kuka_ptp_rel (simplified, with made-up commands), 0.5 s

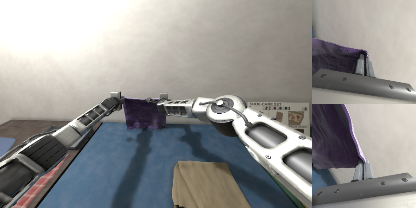R joints 92 -2 -131 41 -154 39 22, 779 -76 1079, 97 -9 -22, 22 -2 97, 3. L joints 67 17 -53 40 -164 17 129, 805 210 1079, 97 -9 -23, 23 -2 97, 3. Torso joints 483. Base. Head -2 28. Camera 131 -3 1384, 88 -3 -47, -4 -100 0

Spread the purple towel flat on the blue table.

R: PTP_REL {A1 2.26, A2 4.85, A3 -0.13, A4 16.92, A5 1.33, A6 7.37, A7 2.36}
R: GRIP(0.0)
L: PTP_REL {A1 -11.43, A2 6.00, A3 7.38, A4 18.26, A5 0.27, A6 11.45, A7 -4.43}
L: GRIP(0.2)
